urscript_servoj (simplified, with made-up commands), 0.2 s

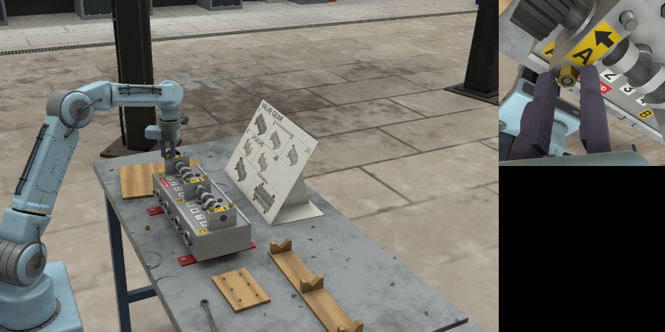R joints -42 33 -24 73 -15 92 116, 558 265 183, 0 -1 -100, 82 -57 0, 20. Torso joints 439. Base. Camera 83 -1295 922, 39 81 -43, 90 -43 1
servoj([-0.7329, 0.5694, -0.4142, 1.2779, -0.2603, 1.6066, 2.0305])
rq_move(184)
set_torso([0.439])
set_base([0.000, 0.000, 0.0000])

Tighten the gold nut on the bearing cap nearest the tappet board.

servoj([-0.6630, 0.5673, -0.2900, 1.2569, -0.3221, 1.6110, 1.6041])
set_base([0.000, 0.000, -0.0001])
